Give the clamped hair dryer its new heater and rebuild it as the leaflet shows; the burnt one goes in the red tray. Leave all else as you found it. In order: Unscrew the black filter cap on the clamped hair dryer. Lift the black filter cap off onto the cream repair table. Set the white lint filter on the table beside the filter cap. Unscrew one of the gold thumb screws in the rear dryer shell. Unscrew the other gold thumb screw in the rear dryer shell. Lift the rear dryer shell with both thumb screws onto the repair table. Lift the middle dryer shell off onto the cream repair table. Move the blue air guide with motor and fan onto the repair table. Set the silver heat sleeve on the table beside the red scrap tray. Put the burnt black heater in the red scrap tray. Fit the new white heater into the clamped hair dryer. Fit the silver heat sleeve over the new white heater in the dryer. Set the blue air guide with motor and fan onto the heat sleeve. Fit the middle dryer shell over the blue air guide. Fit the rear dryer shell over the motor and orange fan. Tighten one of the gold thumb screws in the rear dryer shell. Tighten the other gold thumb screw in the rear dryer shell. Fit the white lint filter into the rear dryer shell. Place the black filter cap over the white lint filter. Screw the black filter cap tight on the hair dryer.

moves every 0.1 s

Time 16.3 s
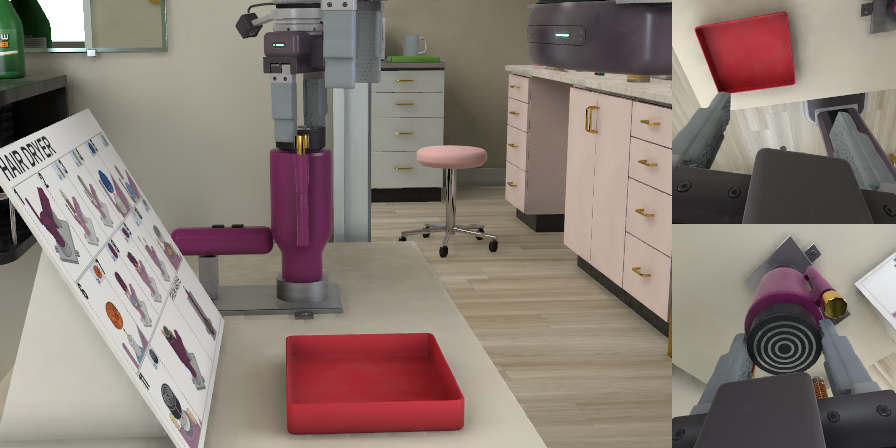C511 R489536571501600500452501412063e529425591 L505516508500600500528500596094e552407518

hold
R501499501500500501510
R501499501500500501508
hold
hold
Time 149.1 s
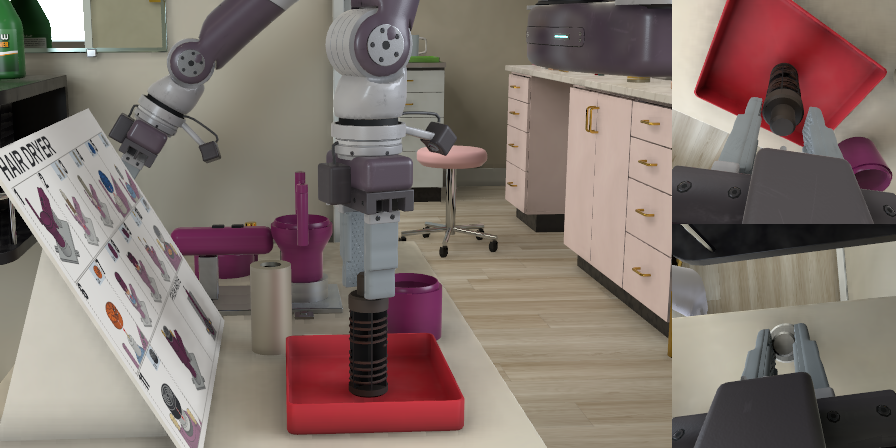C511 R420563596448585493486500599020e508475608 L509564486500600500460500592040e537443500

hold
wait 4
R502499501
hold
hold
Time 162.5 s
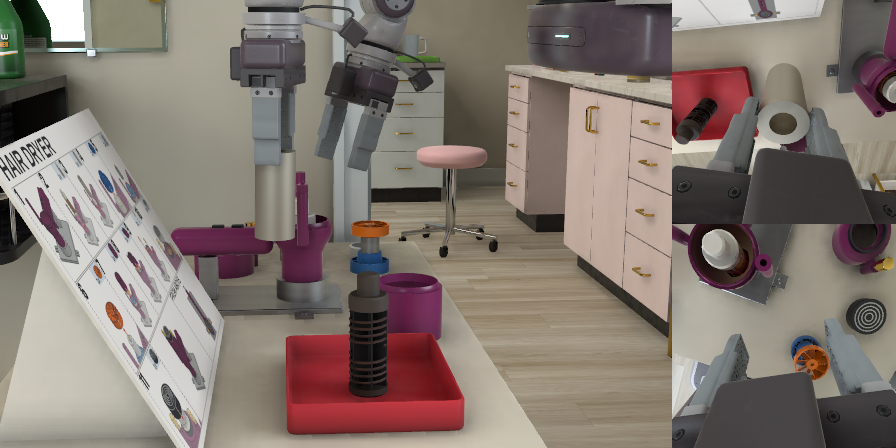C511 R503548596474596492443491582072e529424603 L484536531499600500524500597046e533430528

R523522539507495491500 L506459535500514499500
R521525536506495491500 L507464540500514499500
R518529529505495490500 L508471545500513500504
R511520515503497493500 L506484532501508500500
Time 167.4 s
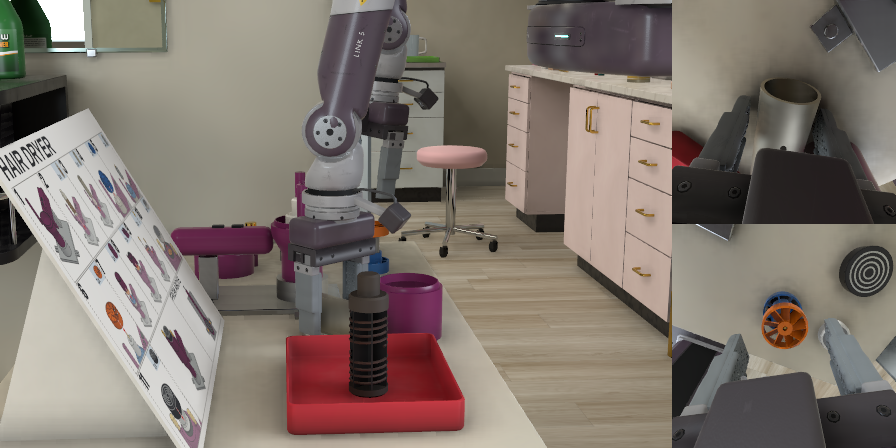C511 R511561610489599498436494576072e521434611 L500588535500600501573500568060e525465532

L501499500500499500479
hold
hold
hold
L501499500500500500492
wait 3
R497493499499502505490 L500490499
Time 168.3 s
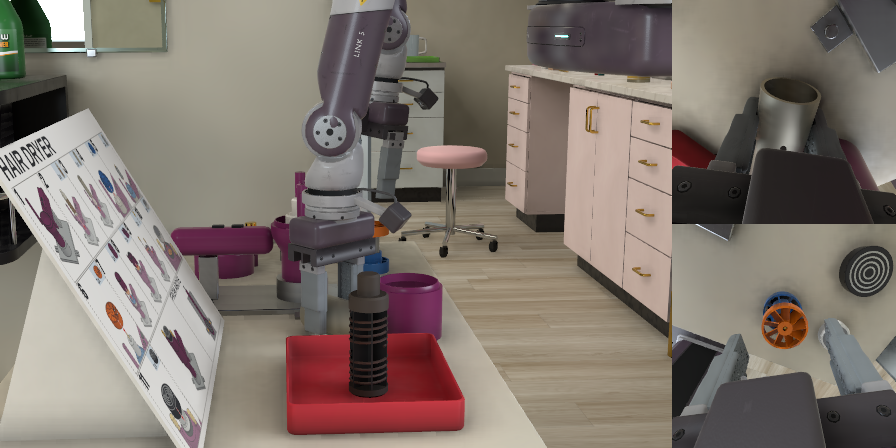C511 R511561610489599498436494576072e521434611 L500588535500600501573500569044e525465532

R493486498498504511500 L499481499
R492483497497504513500 L500474498
R492484496497503512500 L500470498
R491485495497503512500 L499467499
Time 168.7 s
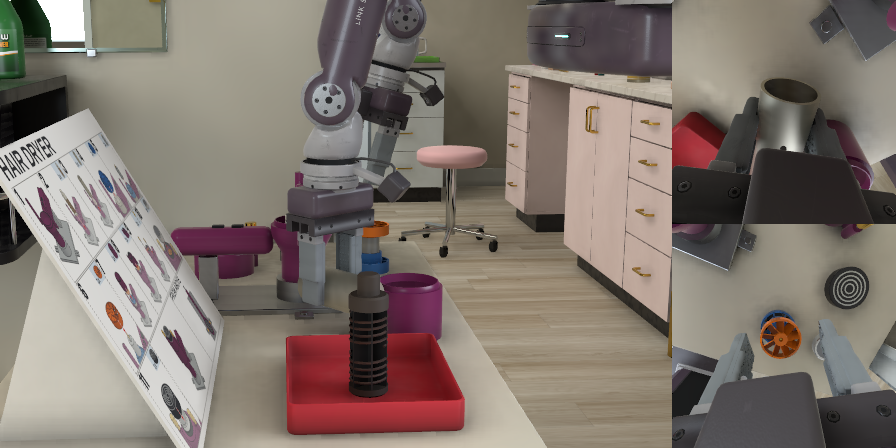C511 R507554609472596496442486580062e525429611 L499577534500600501573500569044e526455532

R491486494497503512500 L499468499
R491485492496503513500 L499469499500495500500
R491486491496502513500 L500470500500489500500
R492486490495501512500 L500470501500485500500
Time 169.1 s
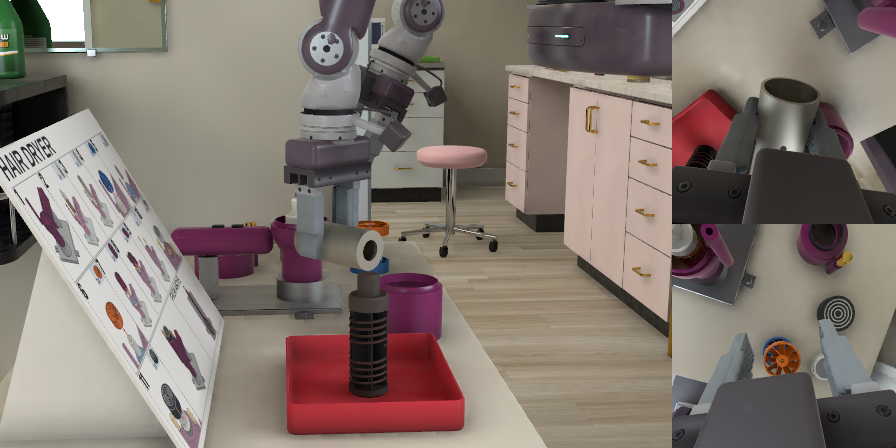C511 R503548606454588492448481583062e528428610 L498564534499600501567500575044e530443531

R493487490495501512500 L499470502500483500500
R492487489495501512500 L497469503500482499500
R493488488495501512500 L497470504500482499500
R493488487494500512500 L496471507500483500500
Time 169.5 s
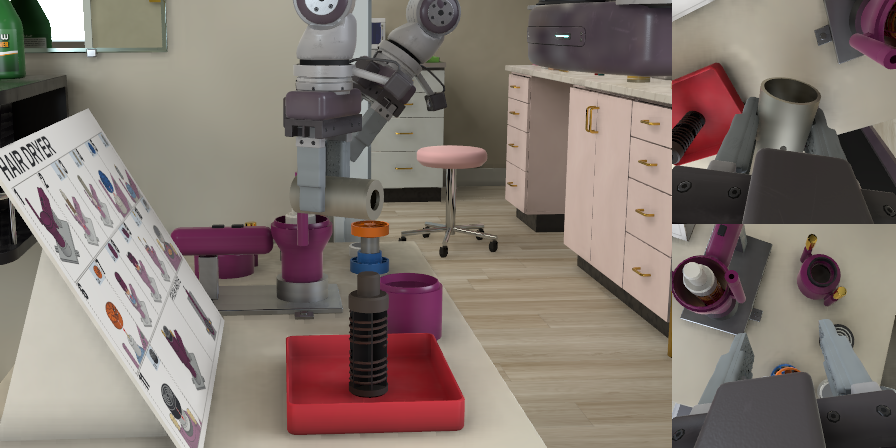C511 R499543601439578486453479586062e529429607 L497551535500600500545500590044e534433532

R493488487494499512500 L493471509500483500500
R495489487494499512500 L491473511500483499500
R495490486493500511500 L489476513500483500500
R495490486492500511500 L487479516500483500500
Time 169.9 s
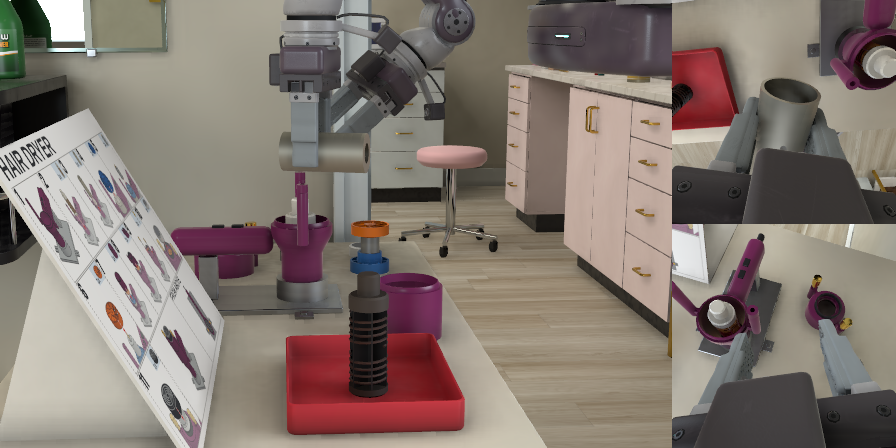C511 R496538594426564479457479588062e530432604 L493539540499600500519501598044e536427534

R496490486492499511500 L485482519501483500500
R496490485492498512500 L483486521501483500500
R497491485492498511500 L482489522500483500500
R499492485492498511500 L482493522500483500500
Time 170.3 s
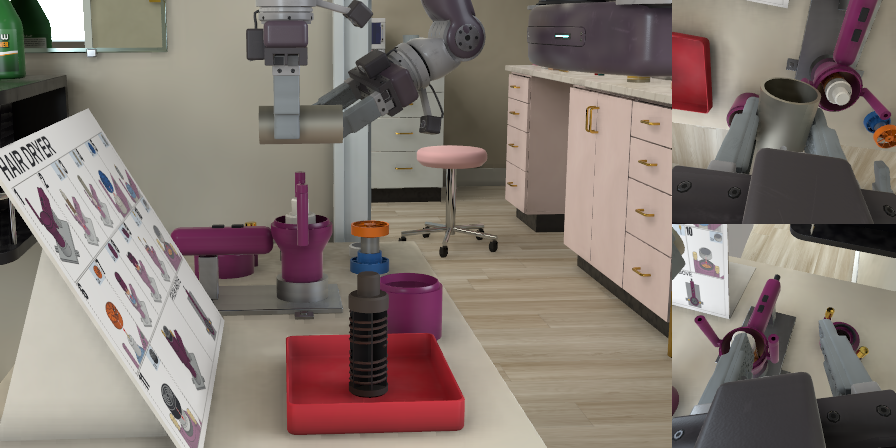C511 R494534588418548471458483589062e529439600 L485533549500600499493501600044e535427539

R499492485492498511500 L482495522500483501500
R499492486492498510500 L483496520501483501500
R501492486491498510500 L485497518501483500500
R502493485490497510500 L489499513500483500500
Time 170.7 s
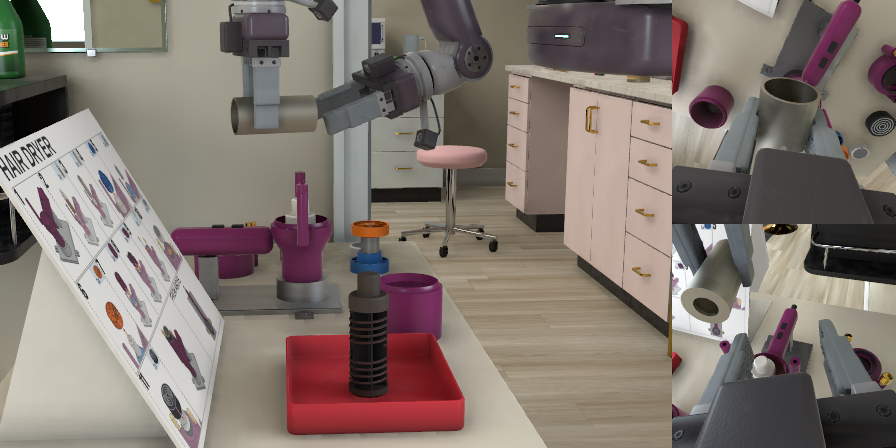C511 R494531582412531463458489590062e530447596 L477531558500600500466501594044e531432543

R501493485490497510500 L494499509500484501500
R503494487491497510500 L498499504501490501500
R504495487491497510500
R505495487490497510500e507522495 L501499499e499500499
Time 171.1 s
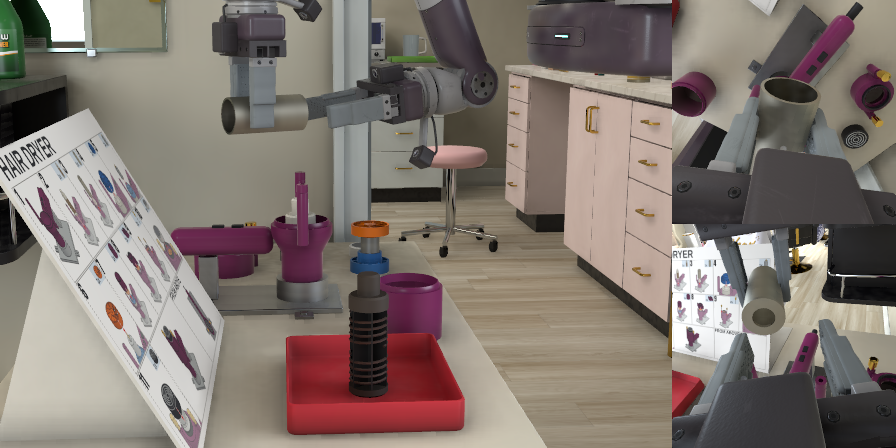C511 R494528575411511456455496589062e530456593 L475531560500600500452500588044e530433544

R505496489491497509500
R504497494494498505500
hold
hold
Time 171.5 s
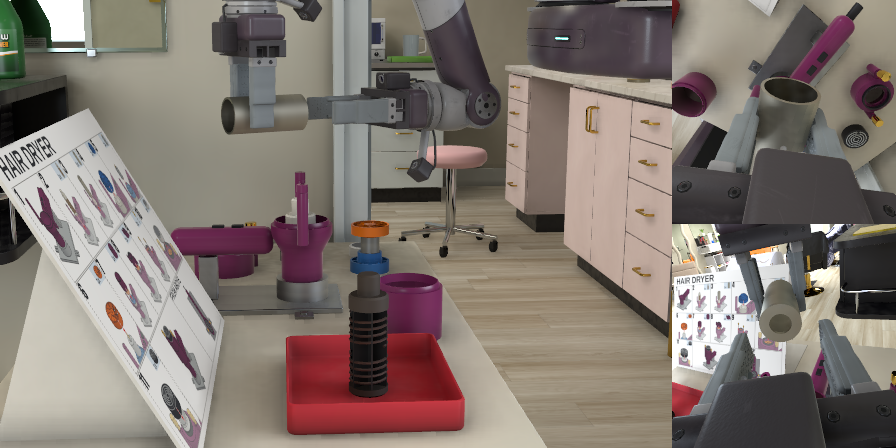C511 R495528572412500453453500588062e532461592 L475531560500600500452500588044e530433544

R501499500
R500499499e504499502 Le499500500
R496499495e506497502
R491499492e505497501 Le500500500
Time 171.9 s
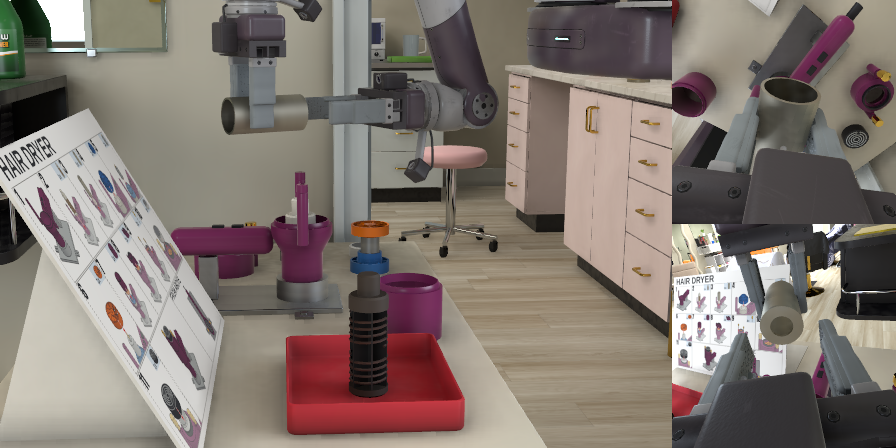C511 R494528571412500453453500588062e534461592 L475531560500600500452500588044e530433544

R487499490500499500500
R486499490
R488500492
R490499494
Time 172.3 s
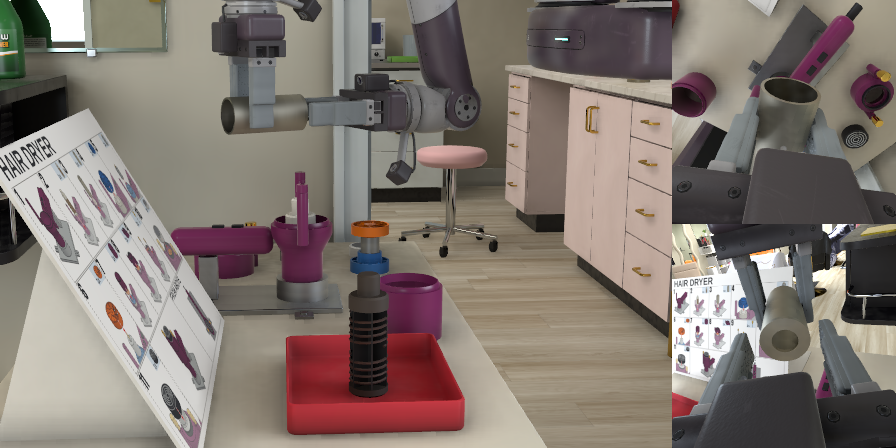C511 R488528567412500452452500588062e534460592 L475531560500600500452500588044e529433544

R495499497
hold
R501499500
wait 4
R501499499
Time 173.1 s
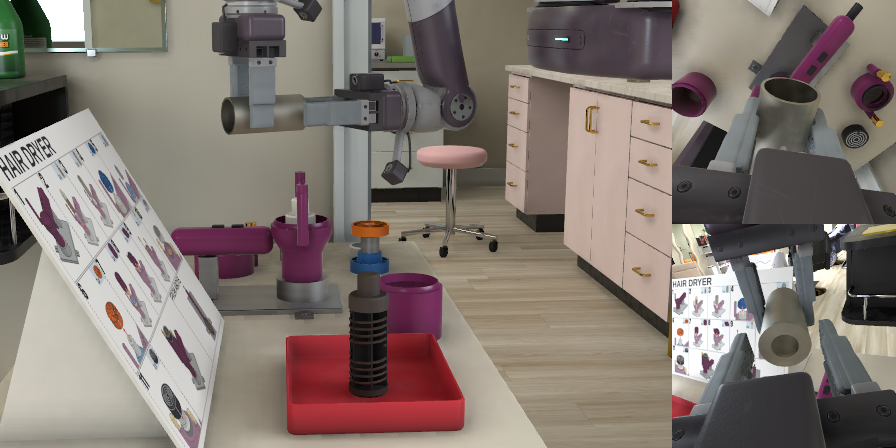C511 R487528567412500452452500588062e533459591 L475531560500600500452500588044e529433544

hold
hold
hold
R501500500500500500476
hold
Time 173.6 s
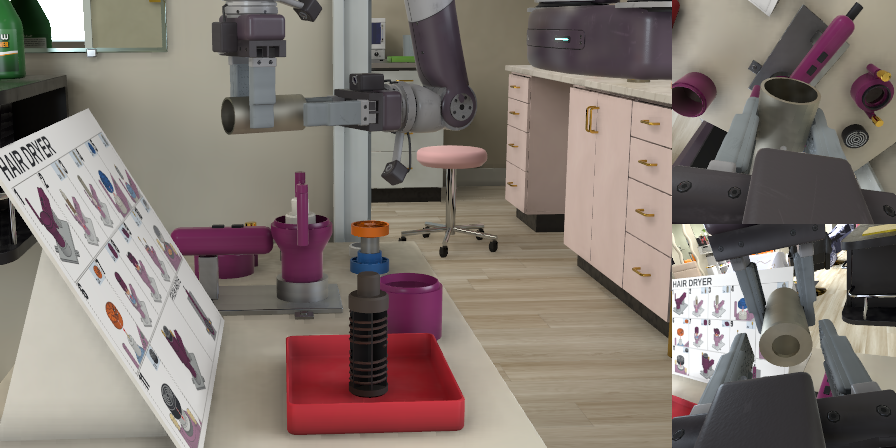C511 R487528566412500452452500588060e533459591 L475531560500600500452500588044e529433544

R501499500
hold
hold
R501499500500499500492
hold
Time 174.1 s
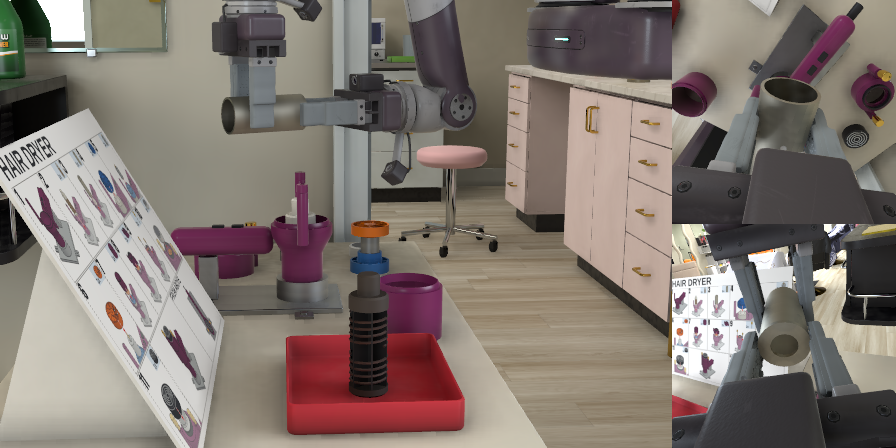C511 R486528567412500452452500588044e533459591 L475531560500600500452500588044e529433544

hold
L501499500500500500540
L501499500500500500540
L501499500500500500529
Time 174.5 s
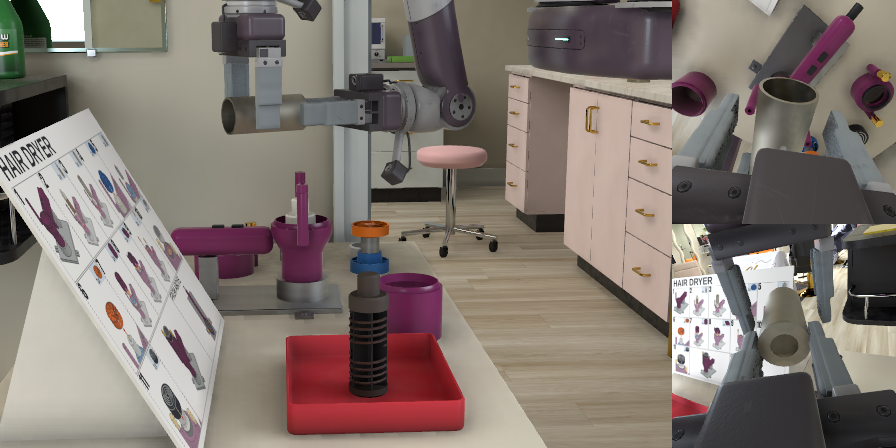C511 R487528566412500452452500588044e533459592 L475531560500600500452500588084e529433544

hold
hold
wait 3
L501498500
L501490500
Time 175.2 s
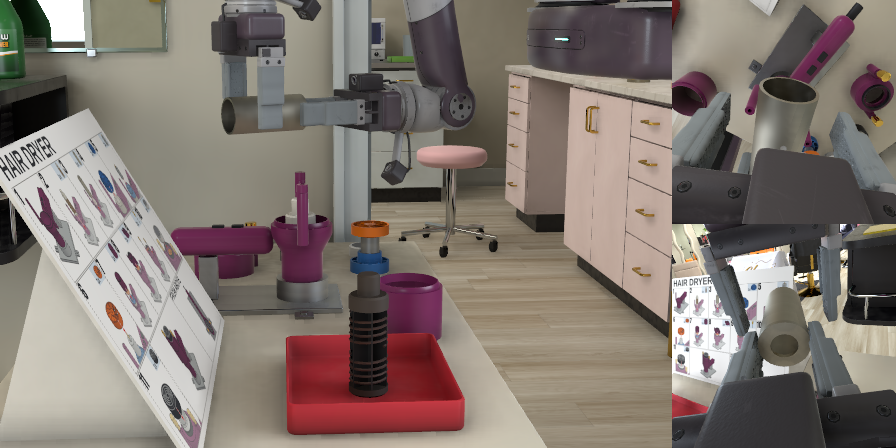C511 R486528566412500452452500588044e533459592 L475530560500600500452500588094e529433544

L501481500
L502474500
L502471499500501500500
L503476492499506500500
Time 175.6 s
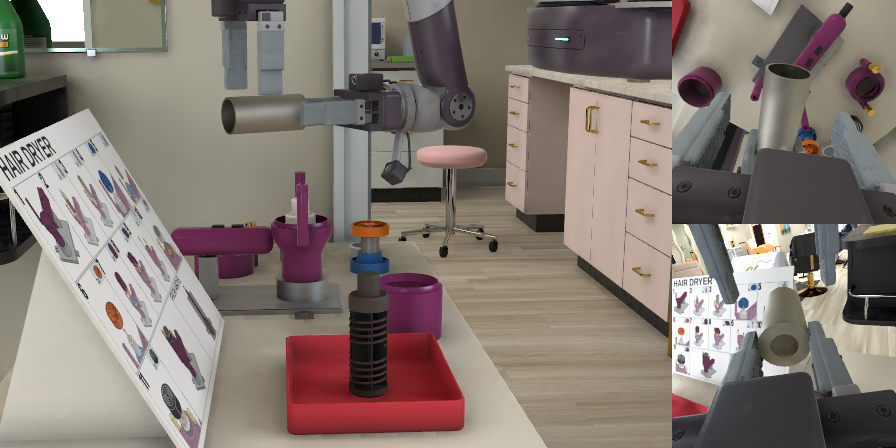C511 R487528567412500452452500588044e533459592 L475519559500600500454500589094e532427544

L506485484499511500500
L515492473500514500500
L525496465500516500500
R501498499505500495500 L533503464500517500500
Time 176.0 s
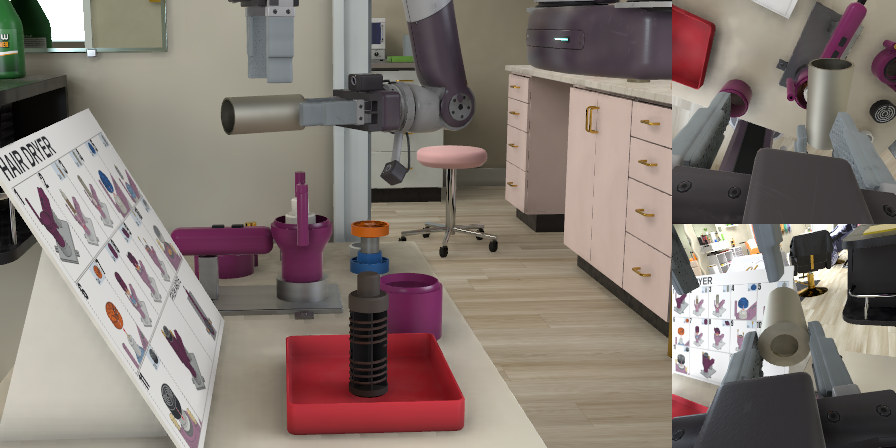C511 R486528566412502452452500588044e533459592 L483517547499600500475500597094e538420537

R501498500510500489500 L538511467499517500500
R501498501511500487500 L540519472499517499500
R501498501511500487500 L540526478499517499500
R500498501512500487500 L537532483500516500500
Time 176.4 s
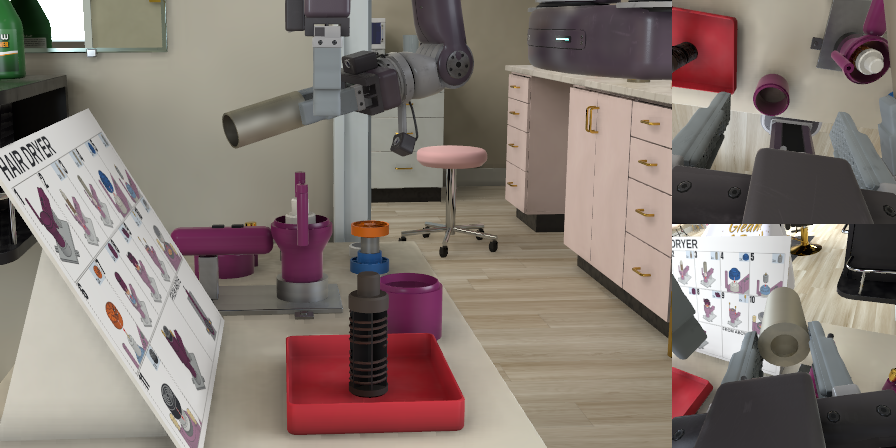C511 R486527566415526454451494587044e535445593 L500527536499600500501500600094e545416532

R500498501512499487500 L535535487500516500500
R500498501511499486500 L532538491499516500500
R500498502511499486500 L529542495499516500500
R501499502511498487500 L526544498500517500500
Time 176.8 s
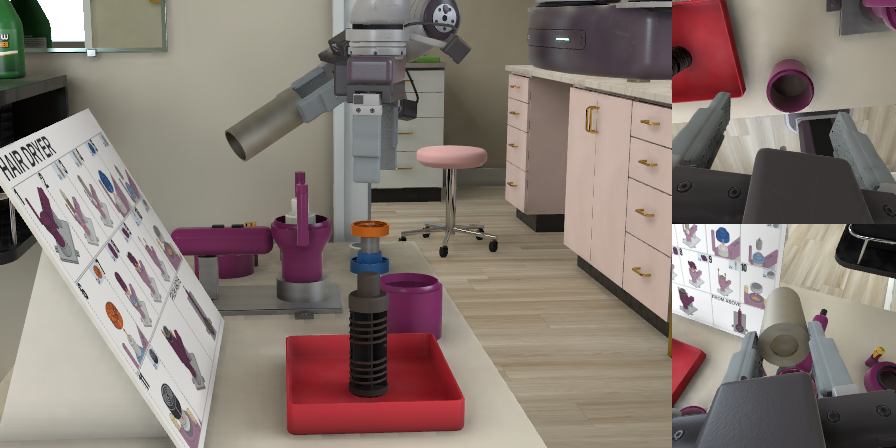C511 R486527567423548459448490585044e538430595 L512542532499600500523500597094e543422530

R501499502511498487500 L522545501500517500500
R500499502510498486500 L518543503500516500500
R501499502510498486500 L515539504500516500500
R502499502511498486500 L511530504500516501500
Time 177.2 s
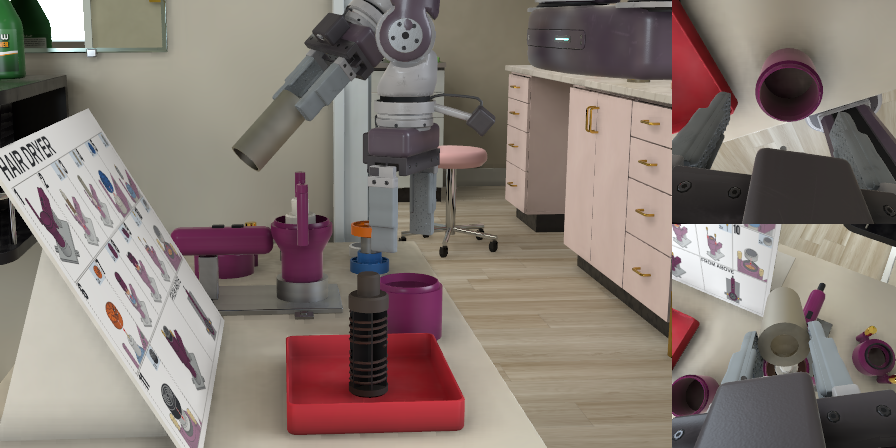C511 R486527568438571467442487581044e541420597 L521564533500600500550500587094e536436532

R502500502510497486500 L507520504500515501500
R502500502510497486500 L504510502500509500500
R502500502510497486500 L501502501500503500500
R502500502510497486500
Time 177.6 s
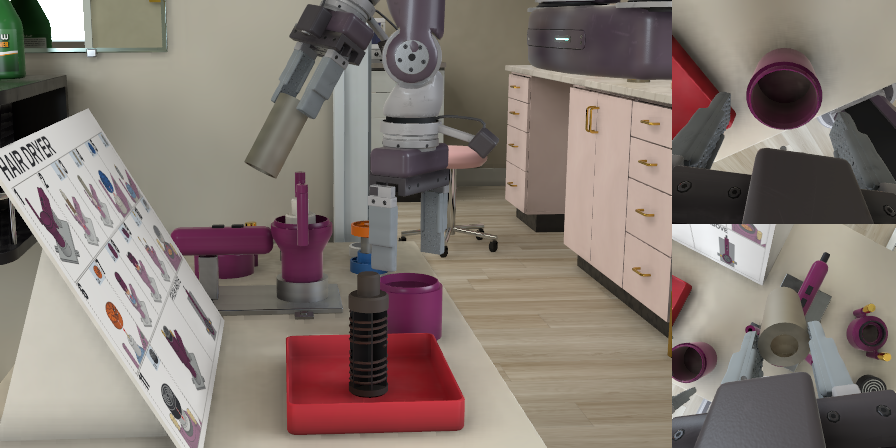C511 R486527569456587477436488576044e542416597 L522568534500600500559500580094e534442533

R502500503510497485500
R503501502509497485500
R504502502508496485500
R504502502508496486500
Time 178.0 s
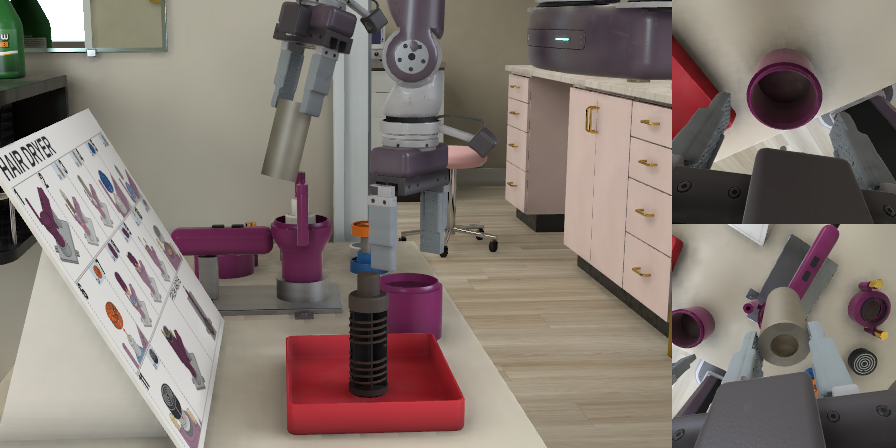C511 R487528570478597488429493570044e539416596 L522568534500600500559500581094e534441533

R504501502508496486500
R505502502508496485500
R505503502508497486500
R503507502505498491500
